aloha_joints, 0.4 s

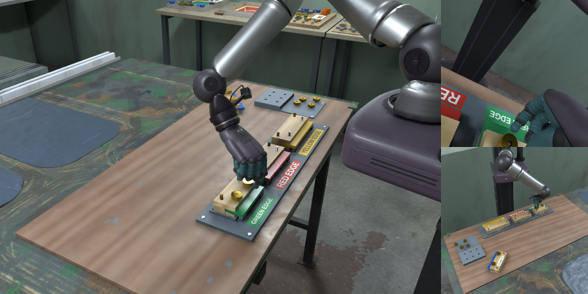R joints 17 72 53 101 -37 68 -126, 351 154 62, 1 1 -100, -100 3 -1, 18, tips 15 23 124, 15 70 125, 6 43 74, -10 41 66, -22 39 60. Torso joints 779. Base. Camera -96 808 602, 55 -67 -50, -77 -64 1
[0.296, 1.260, 0.918, 1.754, -0.650, 1.179, -2.199, 0.19, 0.015, 0.023, 0.124, 0.015, 0.070, 0.125, 0.006, 0.043, 0.074, -0.010, 0.041, 0.066, -0.022, 0.039, 0.060, 0.779, 0.000, 0.000, 0.000]

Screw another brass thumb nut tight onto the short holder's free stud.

[0.234, 1.274, 0.913, 1.721, -0.698, 1.258, -2.286, 0.19, 0.016, 0.024, 0.124, 0.015, 0.070, 0.125, 0.006, 0.044, 0.074, -0.010, 0.041, 0.066, -0.021, 0.039, 0.060, 0.779, 0.000, 0.000, 0.000]
